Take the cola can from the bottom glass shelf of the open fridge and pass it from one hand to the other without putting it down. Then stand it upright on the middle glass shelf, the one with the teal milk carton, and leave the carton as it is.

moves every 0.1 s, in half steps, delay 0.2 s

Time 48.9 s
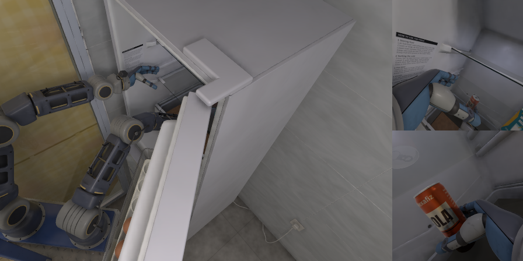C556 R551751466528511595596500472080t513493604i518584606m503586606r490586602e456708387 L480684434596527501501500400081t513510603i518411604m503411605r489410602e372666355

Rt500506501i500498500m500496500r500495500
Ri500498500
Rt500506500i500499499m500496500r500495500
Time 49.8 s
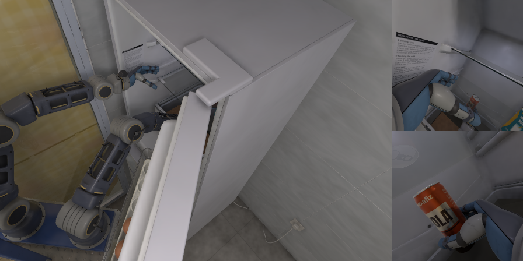C556 R551751466528511595596500472064t513503605i517580607m503578605r490576602e456709387 L480684435596527501501500400081t513510603i518411604m503411605r489410602e372666355

Rt500504500m500495500r500495500
Rt500499500m500495500r499500500
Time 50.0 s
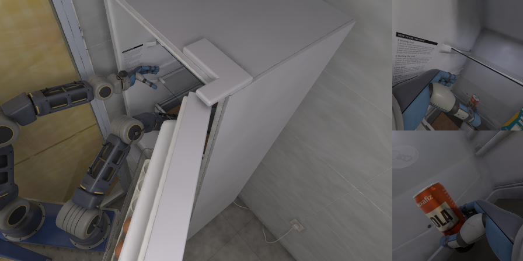C556 R551751466528511595596500472063t513505605i517586605m503574605r490573602e456709387 L480684435596527501501500400081t513510603i518411604m503411605r489410602e372666355

Rm500495500r500501500
Rt500505500i500498501m500499500r500502500
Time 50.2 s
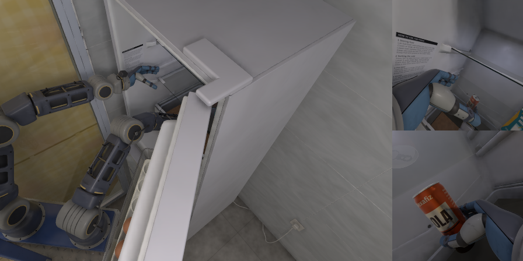C556 R551751466528511595596500472063t513503605i517587605m503571606r489573602e456709387 L480684435596527501501500400081t513510603i518411604m503411605r489410602e372666355

Rt501517499i500492502m500498499
Rt501527497i500487503m500495499r501500500
Rt501527496i500487502m500492498r500498500
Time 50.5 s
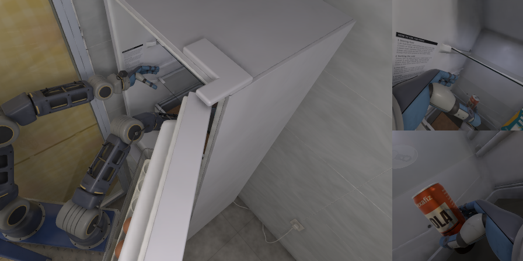C556 R551751466528511595596500472060t513506605i517584606m503572606r489574602e456709387 L480684435596527501501500400081t513510603i518411604m503411605r489410602e372666355

R499496496i500489501m500486498r500495500
R493488493m500484498r500494500
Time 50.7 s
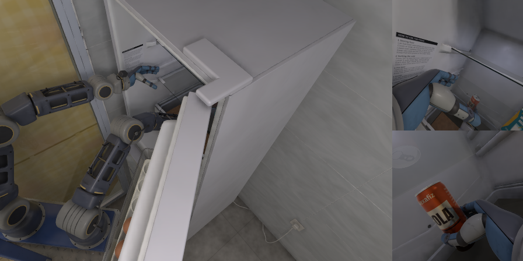C556 R551751466528511595596500472053t513510605i517577607m503575605r490575602e456709387 L480684435596527501501500400081t513510603i518411604m503411605r489410602e372666355

R486482488500498500500
R465480478500492500500i500495501r501494500
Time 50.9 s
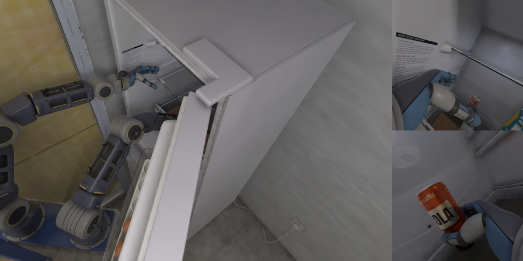C556 R550751466528511595596500472052t513510605i517575607m503574605r489574602e456708387 L480684435596527501501500400081t513510603i518411604m503411605r489410602e372666355

R444484465500486500500t501524495i500496500
R426488455501480499500
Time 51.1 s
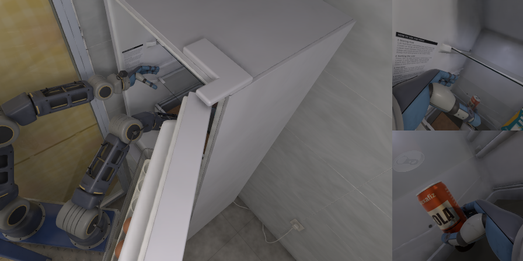C556 R547750464526511596597500474052t513510605i517575607m503573606r489574602e454703385 L480684435596527501501500400081t513510603i518411604m503411605r489410602e372666355

R416494448500474500500
R410496445500474500500
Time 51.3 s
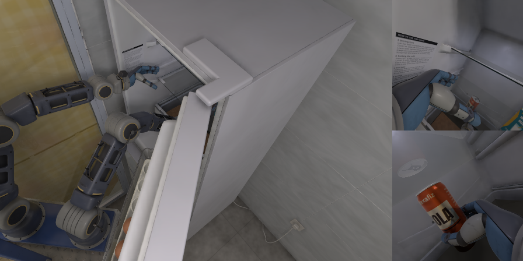C556 R537749458517511598599500483052t513510605i517575607m502574606r489574602e453696381 L480684434596527501501500400081t513510603i518411604m503411605r489410602e372666355

R409494444500474500500e481448463
R407496445500472500500e481456466
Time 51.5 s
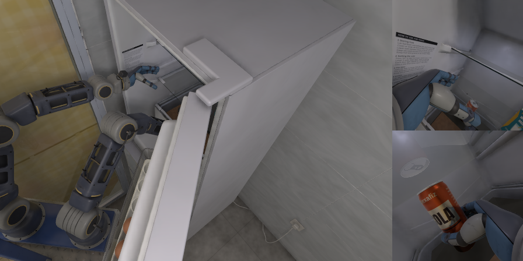C556 R527749452507511599600500493052t513510604i517575607m502574606r489574602e451689376 L480684434596527501501500400081t513510603i518411604m503411605r489410602e372666355

R409496444500474500500t499523496
R409496444500474500500
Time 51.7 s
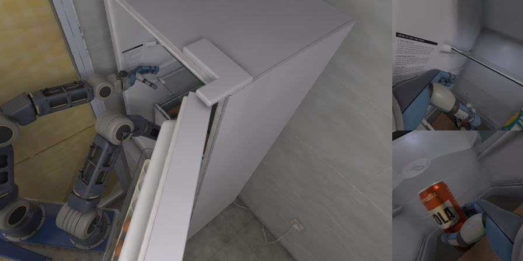C556 R519748447499511599600500501052t514510604i517575607m502574606r489574602e449684373 L480684435596527501501500400081t513510603i518411604m503411605r489410602e372666356

R410494445501474499500
R412490446501472499500
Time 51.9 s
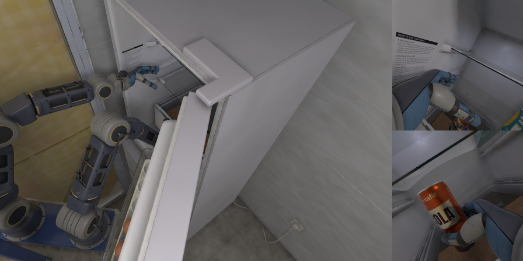C556 R506748440487511599599500513052t513510605i517575607m502574606r489574602e447680368 L480684434596527501501500400081t513510603i518411604m503411605r489410602e372666356

R410480451500468500500
R418462462500466500500
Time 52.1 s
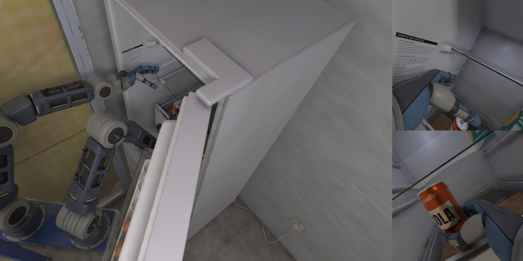C556 R499748436480511597598500520052t513510605i517575607m502574606r489574602e446676364 L480684435596527501501500400081t513510603i518411604m503411605r489410602e372666356

R430444476500464500500
R452422497500464500500
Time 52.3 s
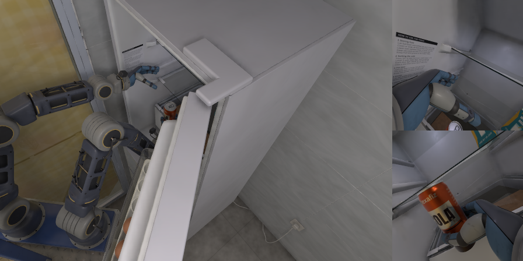C556 R487743431465511593593500536052t512510605i517575607m502574606r489574602e444672359 L480684434596527501501500400081t513510603i518411604m503411605r489410602e372666356

R473406512500464500500
R490400518501470499500
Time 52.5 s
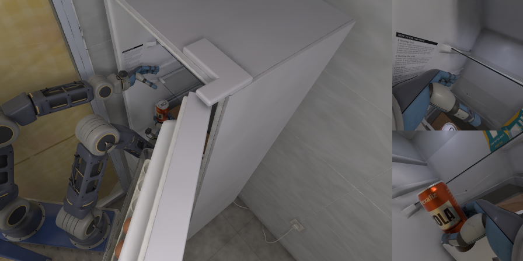C556 R483737431455511589589501545052t512510605i517575607m502574606r489574602e442668352 L480684434596527501501500400081t513510603i518411604m503411605r489410602e372666356

R497402514501478499500
R498406507500486500500
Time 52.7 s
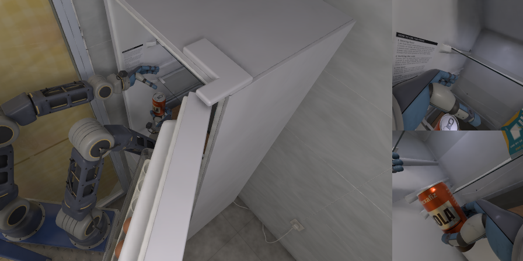C556 R481726433445511583583500555052t512510605i517575607m502574606r489574602e441665346 L480684434596527501501500400081t513510603i518411604m503411605r489410602e372666356

R500410500500492500500
R501416499500492500500
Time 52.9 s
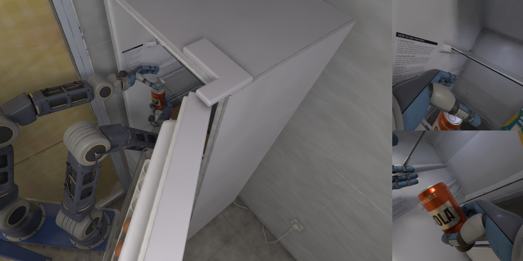C556 R481716434440511579580500560052t512510605i517575607m502574606r489574602e439663342 L480684435596527501501500400081t513510603i518411604m503411605r489410602e372666356

R501426499500494500500
R499446499501496499500
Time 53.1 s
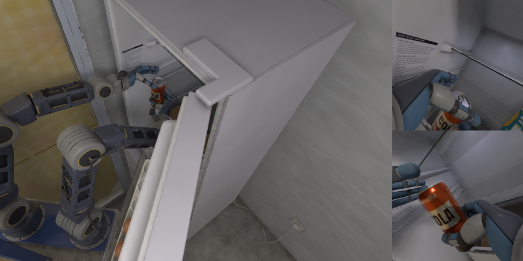C556 R481707434438511577578500563052t512510605i517575607m502574606r489574602e437661338 L480684434596527501501500400081t513510603i518411604m503411605r489410602e372666356

R497464497
R499482499
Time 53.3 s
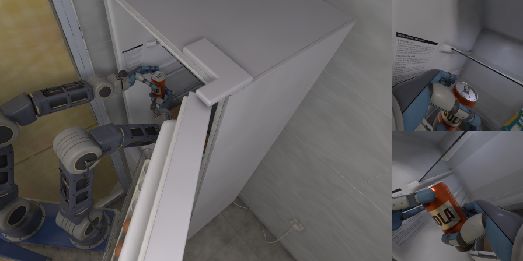C556 R481700434436511576577500564052t512510605i517575607m502574606r489574602e436660335 L480684434596527501501500400081t513510603i518411604m503411605r489410602e372666356

hold
hold
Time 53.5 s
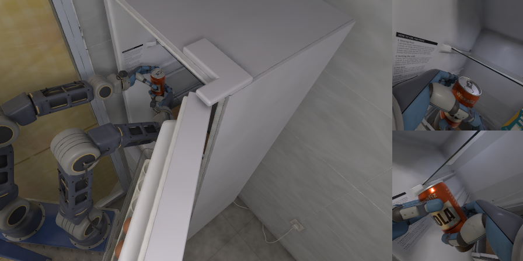C556 R481699434436511576577500564052t512510605i517575607m502574606r489574602e435660335 L480684435596527501501500400081t513510603i518411604m503411605r489410602e372666356

hold
Lt500496501i500505501m500505500r500505500
hold
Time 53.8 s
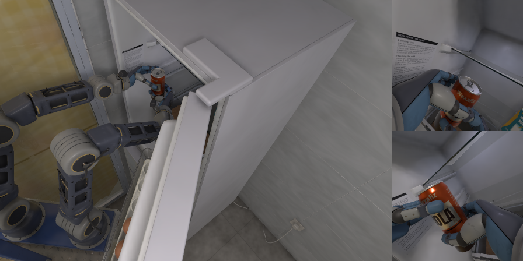C556 R481699434436511576577500564052t512510605i517575607m502574606r489574602e435660335 L480684435596527501501500400081t513510603i518411604m503411605r489410602e372666356

Li500506501m500505500r500505500
Rm502486498r500495500 Lt500494500i500505500m500505500r500505500
Lt500494500i500505500m500505500r500505500
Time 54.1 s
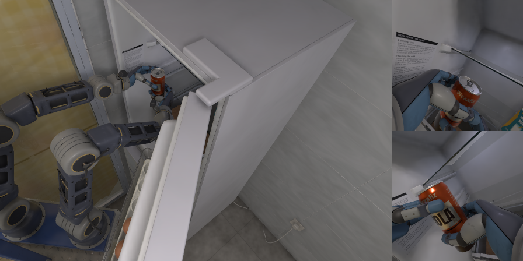C556 R481699434436511576577500564052t512510605i517575607m502574606r489574602e435660335 L480684435596527501501500400079t513507604i518416605m503415605r490414602e372666356

Li500504500m500505500r500505500
Lt500495500i500504500m500505500r500505500
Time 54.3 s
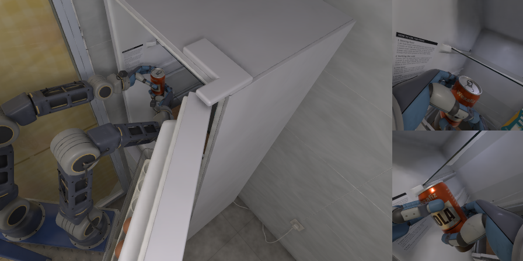C556 R481699434436511576577500564052t512510605i517575607m503574606r489574602e435660335 L480684435596527501501500400073t513504605i518419606m503417605r490417602e372666356

Lt500494500i500504500m500505500r500505500
Lt500494500i500504500m500505500r500505500
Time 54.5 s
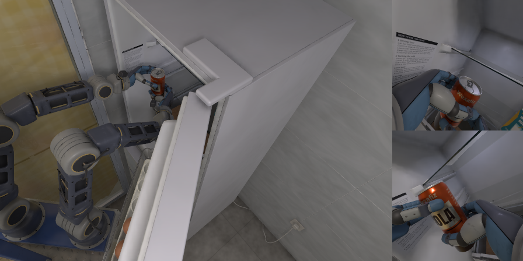C556 R481699434436511576577500564052t512510605i517575607m503574606r489574602e435660335 L480684435596527501501500400067t513501604i518421605m503420605r490420602e372666356

Lt500494500i500504500m500505500r500505500
Lt500495500i500504500m500505500r500505500
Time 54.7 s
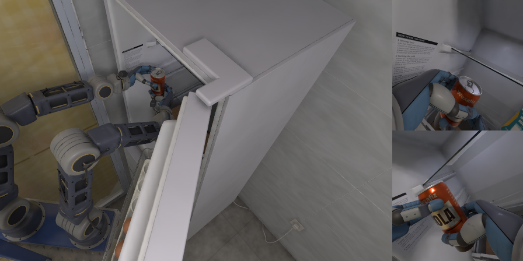C556 R481699434436511576577500564052t512510605i517575607m503574606r489574602e435660335 L480684434596527501501500400061t513497604i518424605m504423605r490423602e372666356

Lt500499500i500504500m500505500r500505500
Li500499500m500505500r500505500
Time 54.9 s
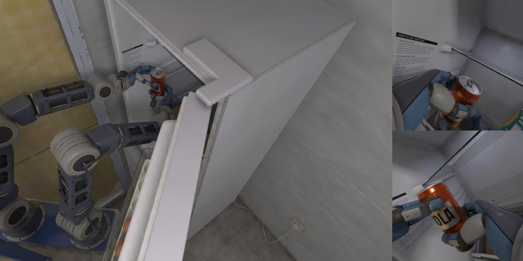C556 R481699434436511576577500564052t512510605i517575607m503574606r489574602e435660335 L480684434596527501501500400055t513495604i518427605m504427605r490427602e372666356

Lt500490500i500504500m500502500
Lt501479498i500509499m500503499
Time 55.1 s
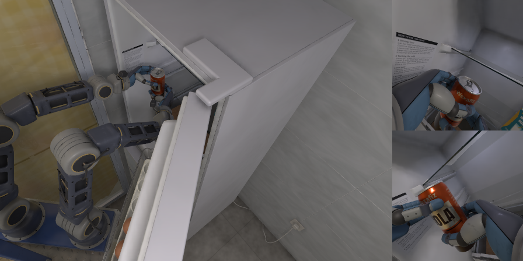C556 R481699434436511576577500564052t512510605i517575607m503574606r489574602e435660335 L480684435596527501501500400055t513496604i518427605m504428605r490429602e372666356

Lt502470496i500515499m500506499r500503500
Lt502473496m500507499r500504500
